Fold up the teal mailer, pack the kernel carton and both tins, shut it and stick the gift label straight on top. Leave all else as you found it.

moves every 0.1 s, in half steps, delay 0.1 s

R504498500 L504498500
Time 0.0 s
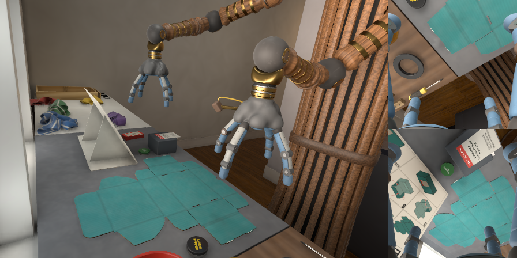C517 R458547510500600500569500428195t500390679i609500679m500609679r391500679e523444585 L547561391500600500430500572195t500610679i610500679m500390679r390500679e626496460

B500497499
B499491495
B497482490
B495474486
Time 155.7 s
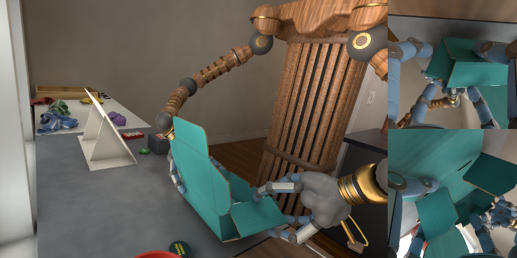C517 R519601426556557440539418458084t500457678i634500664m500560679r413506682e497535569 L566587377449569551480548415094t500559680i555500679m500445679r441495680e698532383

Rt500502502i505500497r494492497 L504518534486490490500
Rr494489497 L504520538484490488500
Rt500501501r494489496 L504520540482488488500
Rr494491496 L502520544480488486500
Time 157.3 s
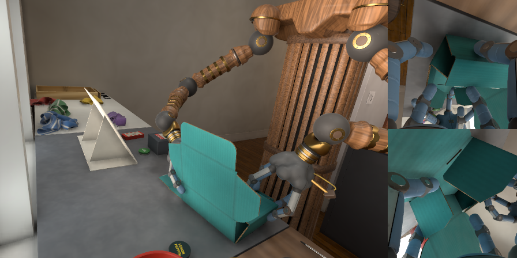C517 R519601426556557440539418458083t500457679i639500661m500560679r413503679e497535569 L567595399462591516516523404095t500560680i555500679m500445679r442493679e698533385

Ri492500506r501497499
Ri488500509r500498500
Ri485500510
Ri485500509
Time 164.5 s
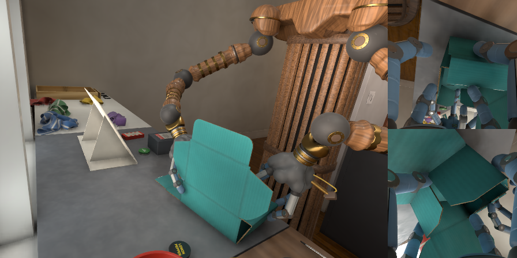C517 R519601426549569447547428449095t500445678i591501681m500560679r414500679e489525565 L568594399472592528513532406093t500558680i555500679m500445679r441496680e692530378

Rt500502501r516501500
Rt500501500i497499501r516502500
Rt500498498i492499501r514503499
hold
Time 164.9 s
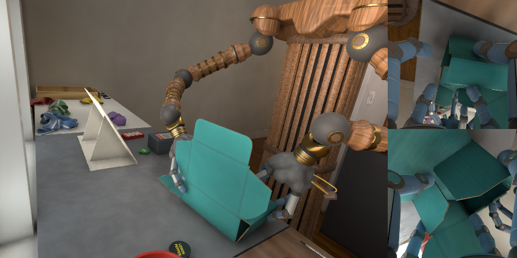C517 R519601426549569447547428449093t500448680i599502681m500560679r425499679e489525565 L568594399472592528513532406094t500559680i555500679m500445679r443495680e692530378

hold
hold
hold
hold
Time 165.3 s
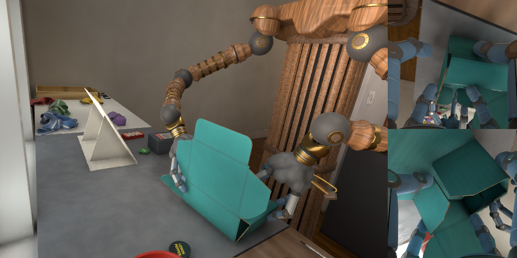C517 R519601426549569447547428449095t500446679i596502681m500560679r427499679e489525565 L568594399472592528513532406094t500559680i555500679m500445679r443494680e692529378

Ri497499500r496501500
Ri498499500r496502500
Rr496503500
Rr497503500
Rr499502500
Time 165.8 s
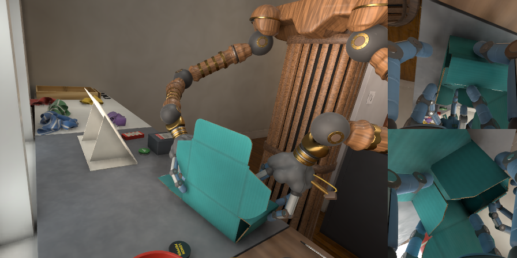C517 R519601426549569447547428449095t500446679i595501681m500560679r422500679e489525565 L568594399472592528513532406094t500559680i555500679m500445679r442495680e692530378

Rr501501500
hold
Lt500482500m500486501
Lt500483500m500485502
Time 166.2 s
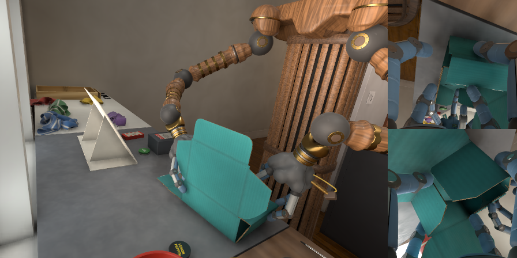C517 R519601426549569447547428449095t500446679i595501681m500560679r420501679e489525564 L568594399472592528513532406094t500559680i555500679m500445679r442495680e692530378

Lm500485501
Lt500490498m500487499r506511498
Rt500499500 Lt500492498m500489498r507512498
Rt500499501i498500500
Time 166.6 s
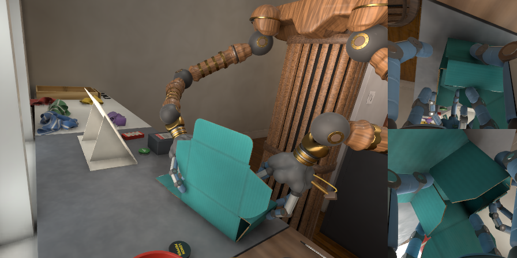C517 R519601426549569447547428449095t500446679i596501680m500560679r419501679e489525564 L568594399472592528512532406104t500552682i555500679m500428680r441491680e692529378

Lr508511499
Rt500498501
hold
hold
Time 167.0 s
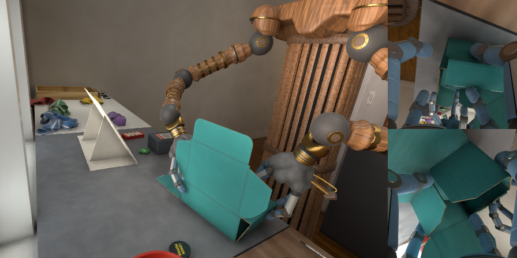C517 R519601426549569447547428449094t500446679i595500680m500560679r419501679e489525564 L568594399472592528512532406112t500553682i555500679m500421679r441491680e692529378

R504504502t500499499
R504506502
R504506502t500498499i498500500
hold
Rt500497501
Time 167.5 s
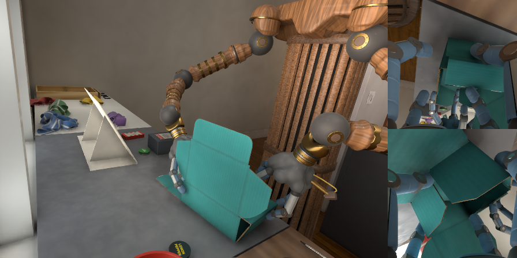C517 R519601426549569447547428449094t500446678i595501680m500560679r419501679e490525564 L568594399472592528512532406112t500553682i555500679m500421679r441491680e692529378

Rt500497502
Rt500498502i501499499r498498501
Ri502499499r498497501
Rt500497502r498496501
Ri501499499r500497500
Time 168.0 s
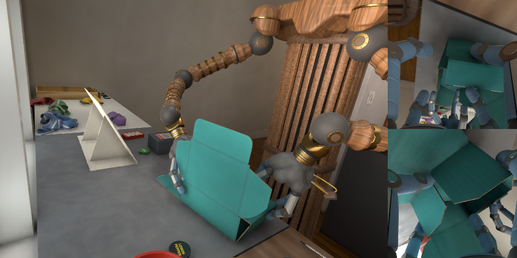C517 R519601426549569447547428449093t500447679i598500679m500560679r417499679e490525564 L568594399472592528512532406112t500553682i555500679m500421679r441491680e692529378

Rt500495502i499499500r501500500
Rt500493501i498499500r500503499
hold
hold
hold
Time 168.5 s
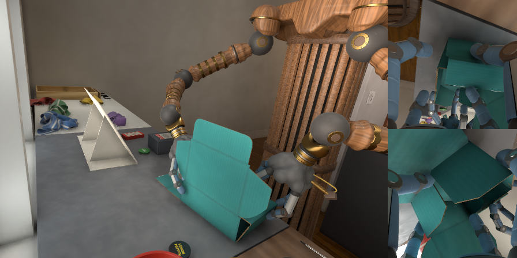C517 R519601426549569447547428449093t500447679i598499678m500560679r417499679e489525564 L568594399472592528512532406112t500553682i555500679m500421679r441491680e692529378

hold
Rt500497500i495502501r503500501
Ri494503501r504500501
Rt500496500i494504501
Rt500494500i494503501
R502500502r502501500
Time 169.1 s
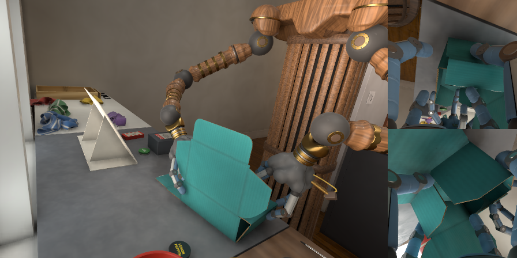C517 R519602426549569447547428449093t500447678i596501679m500560679r418500679e490525564 L568594399472592528512532406113t500553682i555500679m500421679r441491680e692529378

Rt500493501i495501501
hold
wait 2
Lt500478494
Lt500473492
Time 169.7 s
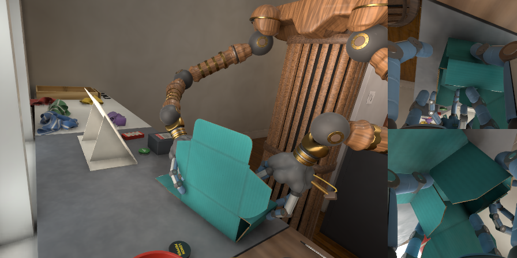C517 R519601426549569447547428449094t500446677i595501679m500560679r418500679e490526564 L568594399472592528512532406112t500553682i555500679m500421679r441492680e692529378

Lt500472490
Lt500472489
Rt500499502i499499500 Lt500473488
Rt500501502i499498500
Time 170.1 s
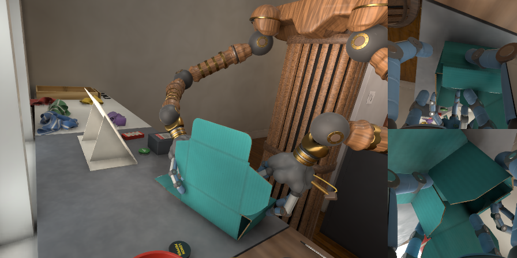C517 R518601426550569447547428449094t500446677i595501679m500560679r418500679e490526564 L568594399473592528512532406100t500541678i555500679m500421679r440484680e692529378

Rt500502502
Rt500499502i499498501
Rt500495502i499500501
Rt500491501i500501500
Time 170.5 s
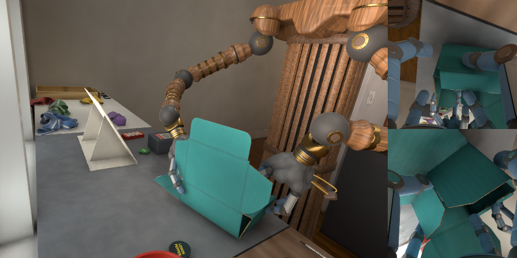C517 R518601426550569447547428449090t500450679i595499679m500560679r417501679e490526564 L568594399473592528511532406094t500535676i555500679m500421679r438482680e692529378

hold
hold
hold
hold
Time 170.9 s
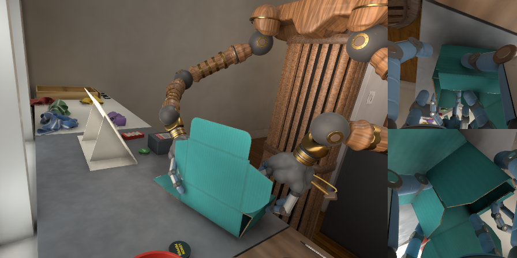C517 R518601426550569447546427449091t500449678i595499679m500560679r417501679e490526564 L568594399473592528511532406092t500533675i555500679m500421679r437482680e692529378

hold
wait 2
Lt500506503r510516499
Lt500515501r500499500
Lt500512499r500499500
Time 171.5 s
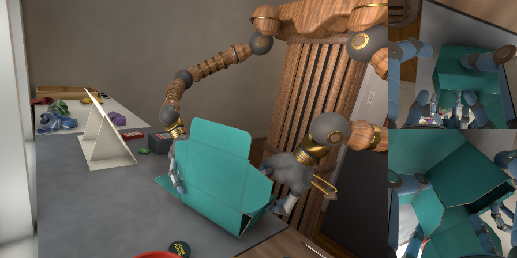C517 R518601426550569447546427449092t500449678i595500679m500560679r417501679e490526565 L568594399473592528512532406093t500534676i555500679m500421679r437484680e692529378

Lt500508495
Rt500498500 Lt500509495
Rt500497501 Lt500510497
Rt500496501i498501501 Lt500507502
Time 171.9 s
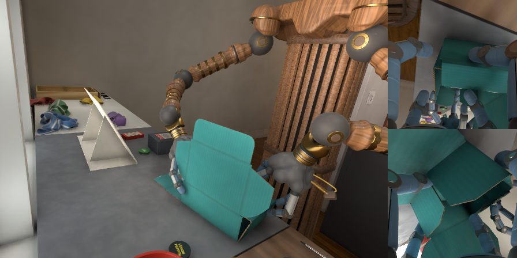C517 R519601426549569447547428449093t500447678i596500679m500560679r417500679e490525564 L568594399472592528512532406109t500550673i555500679m500421679r437483680e692530378

Rt500494501i497501501 Lt500503505
Rt500493501i496501501 Lt500499505
Rt500492501i495501501
hold
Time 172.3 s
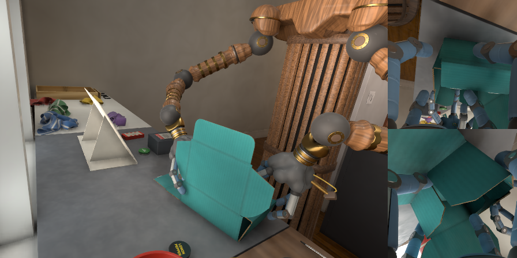C517 R519601426549569447547428449093t500447678i596500679m500560679r417501679e490525564 L568594399472592528513533406116t500557677i555500679m500421679r437483680e692530378

hold
hold
L502492500
L506484498
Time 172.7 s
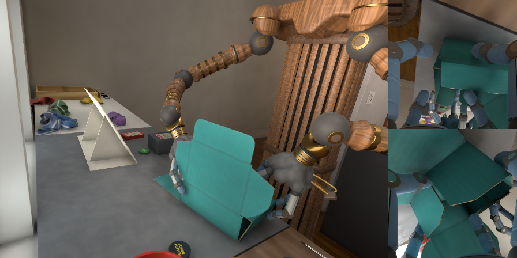C517 R519601426550569447547428449094t500447678i595500679m500560679r417500679e490526564 L568594399472592528513533406115t500555677i555500679m500421679r437483680e692530378

L510476494t500501501
L512472490t500503501
L510482494t500503501
Lt500503501
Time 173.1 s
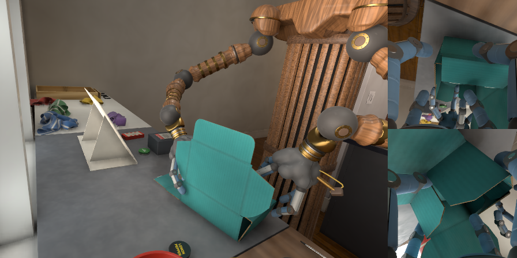C517 R519601426550569447547428449094t500447678i595500679m500560679r417500679e490526564 L570589397472592528513532406116t500557678i555500679m500421679r437483680e694527378

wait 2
Rt500498501i498500500 Lt500501500
Rt500498502
Ri497500500
Rt500497502i496499500r503500500
Rt500495501i495499501
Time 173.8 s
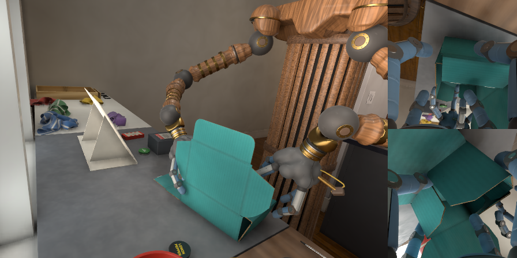C517 R519601426549569448547428449093t500448679i595500679m500560679r417501679e490525564 L570589397472592528513533406119t500560679i555500679m500421679r437483680e694527377

Rt500493501i494499501
hold
hold
hold
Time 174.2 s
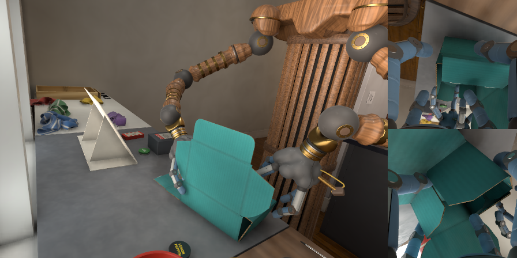C517 R519601426549569448547428449093t500447679i593500679m500560679r417500679e489525564 L570589397472592528513533406119t500560679i555500679m500421679r437483680e694527377

L500496502t500499500i499500500m500501500r501503500
R502498502 L504492500t500493500i494500500m500506500r511517499
R502494502 L506488498t500488500m500512500r516516499
L504490498t500489500i494500500m500512500
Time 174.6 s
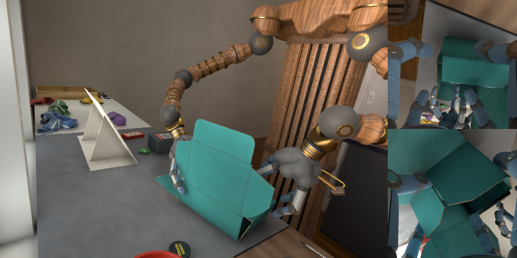C517 R519601426549569447547428449093t500447679i593500679m500560679r417500679e490525564 L570589397472592528513533406118t500559679i555500679m500421679r438485680e694527377

R500496504 Lt500494500i496500500m500512500r507503499
Lt500497500m500512500r503501500
Lt500499500m500512500
Lm500512500
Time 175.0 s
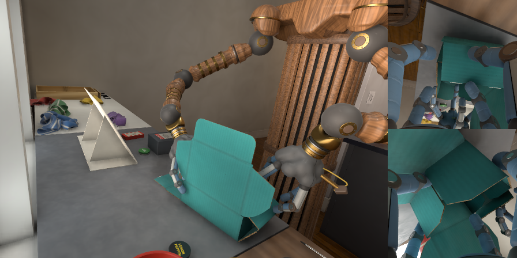C517 R519601426549569447547428449095t500446679i593499679m500560679r417500679e489525564 L571587396472592528513532406093t500547679i548500679m500435679r452499679e695526377

Rt500499500i502500500r506500500 Lm500512500
Lt500498499i496500499m500502499r504500499
Rt500499499 Lt500501500i499500500m500499500r501500500
Ri500500501 Lt500501500m500504500
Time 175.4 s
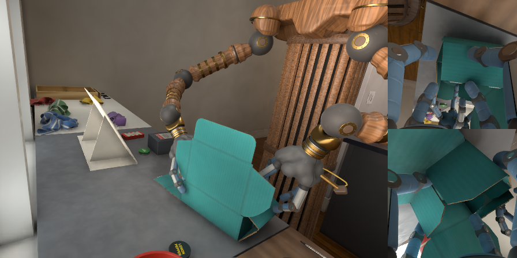C517 R519601426549569447547428449094t500446679i594499679m500560679r418500679e489525564 L571587396472592528513533406078t500547679i547500679m500449679r453500679e695526377

Lt500501500
Lr499500500
Lr498500500
hold
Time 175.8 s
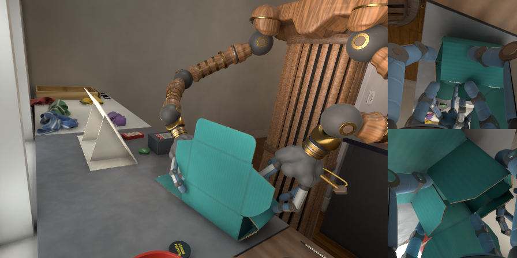C517 R519601426549569447547428449095t500445678i597499680m500560679r420500679e489525564 L571587396472592528513533406074t500547679i546500679m500453679r454500679e695526377

Lr499500500
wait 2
Rt500500502i502500500r506500500
Rt500501502i503500500
Rt500502502
Ri503499500
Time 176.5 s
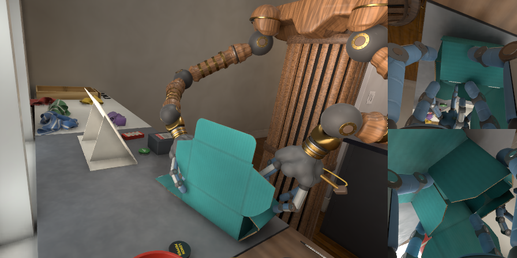C517 R519601426549569447547428449094t500446679i599499680m500560679r421500679e489525564 L570587396472592528513533406074t500547679i546500679m500453679r453500679e695526377

Rt500499500
Rt500497499
hold
hold
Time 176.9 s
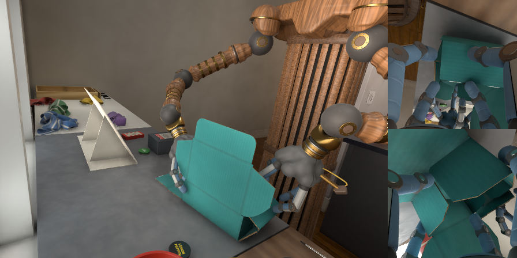C517 R519601426549569447547428449094t500447679i603498679m500560679r423499679e489525564 L571587396472592528513533406074t500547679i546500679m500453679r453500679e695526377

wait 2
Ri498501500r500501500
Ri498502500r499500500
Ri498503500r501500500
Ri497502501r501500500
Rt500497500i496501501r502500500
Rr503500500
hold
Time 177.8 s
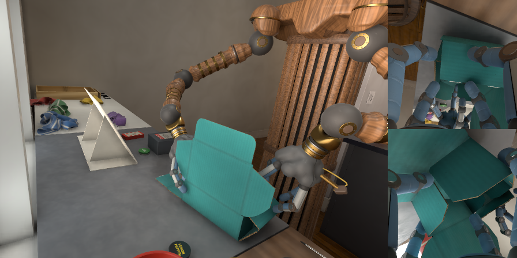C517 R519601426549569447547428450095t500446678i600500679m500560679r422499679e490525564 L571587396472592528513533406074t500547679i546500679m500453679r453500679e695526377

hold
hold
R500502502t500500501i500498500r501500500 L510478494
R500506502i501497500r502500500 L520464482502500502500
R502504502t500500502 L518476466508504516500
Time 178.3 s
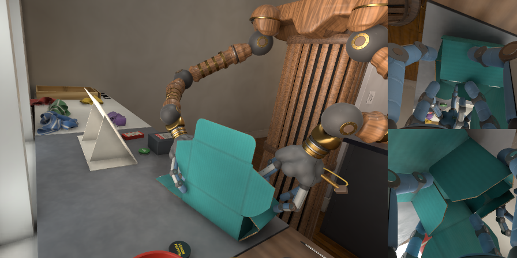C517 R519601426549569447547428450095t500445678i600500679m500560679r422499679e490525564 L571587396472592528513533406074t500547679i546500679m500453679r453500679e695525377

Ri500498500r503500500 L510500454516510530500
Rt500497501i499500500 L502516450520512536500
Rt500495500i498502500r504499500 L496526454520512538500
L490536460518512540500
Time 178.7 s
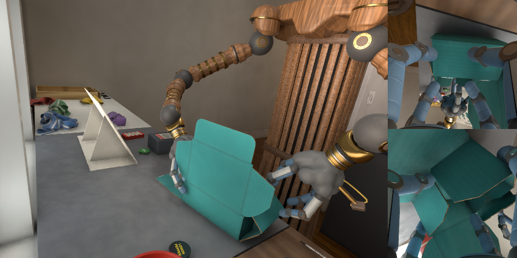C517 R519601426549569447547428449092t500448679i601497679m500560679r422500679e490526564 L573584386458582539500543410074t500547679i546500679m500453679r453500679e704529384

L488540468516510536500
L492526482510506522500
hold
hold
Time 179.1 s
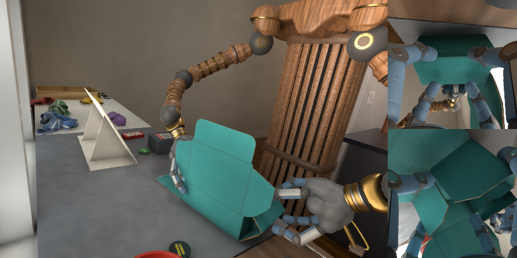C517 R519601426549569447547428449093t500447678i601498679m500560679r423499679e490526564 L570591379444564552481552417074t500547679i546500679m500453679r453500679e702540392

hold
Rt500497501i495503500r500500501
Rt500496501i495505500
Rt500494501i494506500
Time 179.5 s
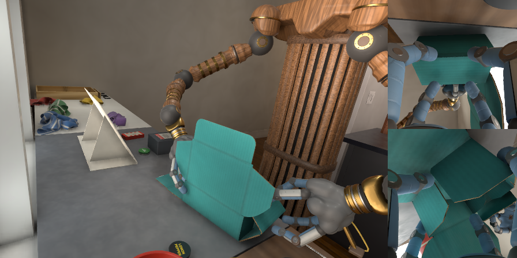C517 R519601426549569447547428450093t500447678i600498679m500560679r422499679e490526564 L570591379444564552482552416074t500547679i546500679m500453679r453500679e702540393

Rt500493501i492506501r501500500
Rt500491501i491505501r502500499
Rt500490501i489503501r503500498
hold
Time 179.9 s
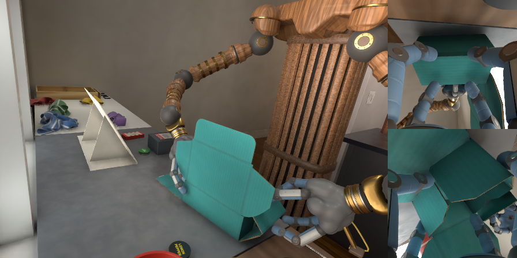C517 R519602426549569447548428450093t500447678i597502678m500560679r422499679e490526564 L570591379444564552482552416074t500547679i546500679m500453679r453500679e702540393

hold
hold
hold
Rt500499501i503500500r501500501
Rt500498502i505500500r501501502
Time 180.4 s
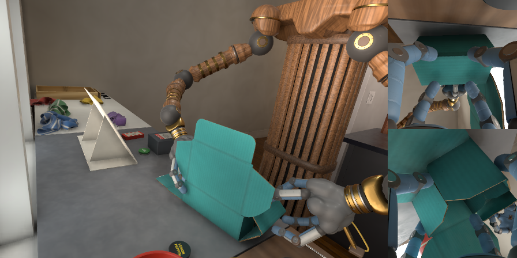C517 R519601426549569447547428450094t500446678i593503679m500560679r422499678e490526564 L570591379444564552482552416074t500547679i546500679m500453679r453500679e702540393

Ri506500500r503501503
Rt500496503i504500500
Rt500494502i499500500r504500502
Rt500492502i495500501r504499500
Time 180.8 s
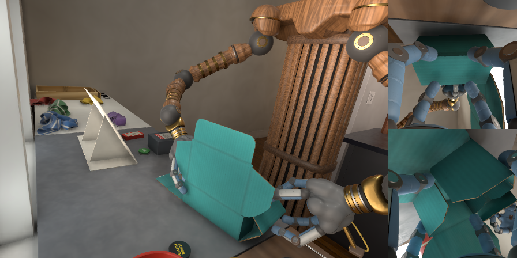C517 R519601426549569447547428449093t500448679i599502678m500560679r422500680e490526564 L570591379444564552482552416074t500547679i546500679m500453679r453500679e702540393

Rt500490500i492501501r503499498
hold
hold
Rt500498501i497501501r500501500
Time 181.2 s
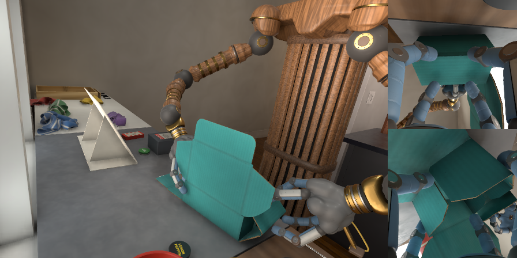C517 R519601426549569447547428449094t500447678i598502678m500560679r423499679e490525564 L570591379444564552482552416074t500547679i546500679m500453679r453500679e702540393

Ri496501501r500501500
Ri494501501r500502500
Rt500496501i492501500r501501499 L500500502502500502500
Rt500494501i491501501r502501499 L496514504510502508500e486516508
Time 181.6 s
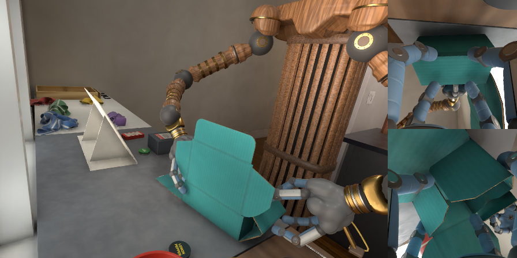C517 R519602426549569447547428449093t500448679i597503678m500560679r422500679e490526564 L570591379444564552482552416074t500547679i546500679m500453679r453500679e702540393

Rt500493501i491501501r503500499 L492526508516502512500e476526512
Rt500491501i493500501r504499500 L484512516502500498500e484502492
L476492524482500482500e492470464
L474484528474500474500e488454448
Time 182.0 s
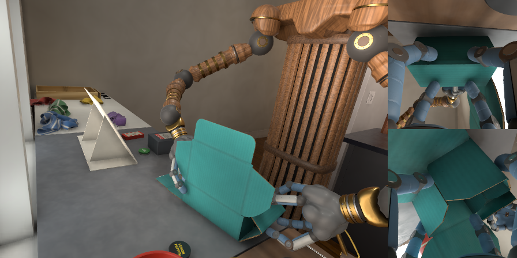C517 R519601426549569448547428449094t500447678i593503679m500560679r422499678e490525564 L568594381443562555481555418074t500547679i546500679m500453679r453500679e699542394

Rt500498501i503500500r500500501 L476488530476500474500e480456446
Ri506501500 L476492528476500476500
Rr501501502 L474496528476500478500
Rt500496502r502501502 L474500528476498478500
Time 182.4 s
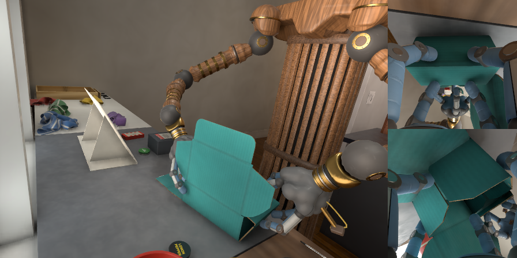C517 R519601426549569447547428449093t500447678i598503678m500560679r421499679e490526564 L563593387457580542490541410074t500547679i546500679m500453679r453500679e696533383

Rt500494502i498501501r504501501 L476504528476498476500
Rt500493502i493500501r504500500 L478508526476500476500
L480510524476500476500
L484514518474500472500i501500500
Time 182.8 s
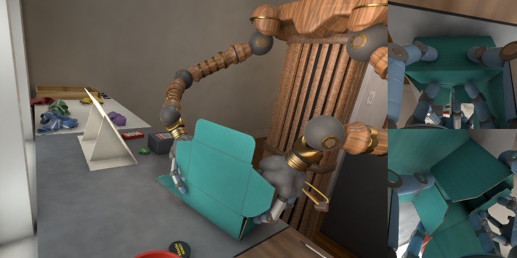C517 R519601426549569447547428449093t500447679i599503678m500560679r422500680e490525564 L558594391470591528496528404074t500547679i546500679m500453679r453500679e684526373

Rt500497500i496500500r500500498 L488520514470500470500
Rt500496499i495500500r499499497 L490524512468500468500
Rt500494499i493500500r498499497 L494524510468500468500
Rt500493500i492500501r500499498 L500524504480500480500t500499501
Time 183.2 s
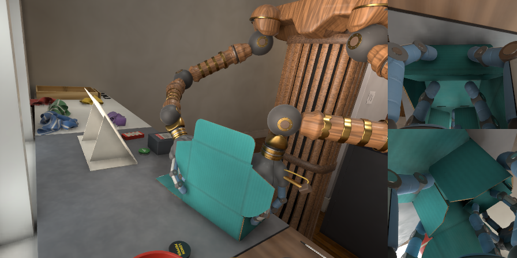C517 R519602426549569448547428449093t500447678i596503678m500560679r421499678e490525564 L556600393494600504500504400074t500547679i547500679m500453679r453500679e664521365

Rt500492501i492500502r502500500 L504524500494500494500
Rt500492503r504500502 L510524496
L512520494m500500501
L508512496t500500499
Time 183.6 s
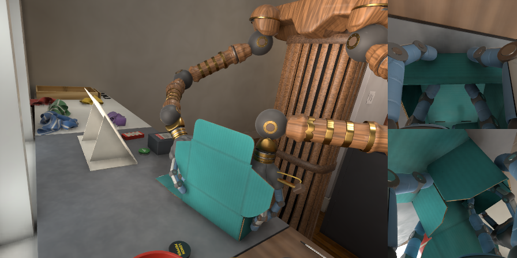C517 R519601426549569447547428449094t500446677i593503679m500560679r421499677e490525564 L557604392499600499501499400073t500546680i547500679m500453679r453500679e657520365

Rt500499501i503500499r503502501
Ri506500499r504502501 Lm501501500
Ri507500499r505503501
Rt500498501i505500499r506502500
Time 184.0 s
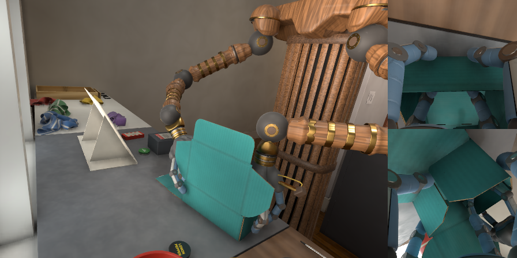C517 R519601426549569447547428449093t500447678i596503678m500560679r421500679e490525564 L558606392499600499500499400074t500546679i547500679m500453680r453500679e658521365

Rt500496502i499500500r507501500 Lm501501499
Rt500495502i497500501r507500499
L502498500
Rt500497500i495500501r499499500
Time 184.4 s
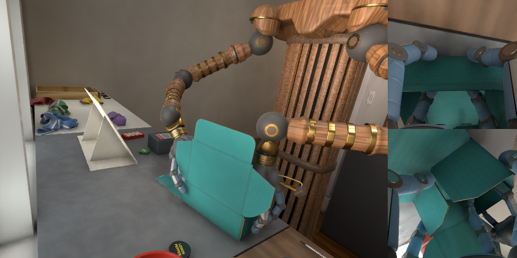C517 R519601426549569447547428449093t500448679i600503678m500560679r423500679e490525564 L558606392499600499500499400074t500546679i547500679m500453679r453500679e658521365

Rt500495500i492500501r499498500
Rt500494499i490500501r498497500 Lm500502499
Rt500492500i488500502r500497500 Lr501501500
Rt500492500i488499502r501498500
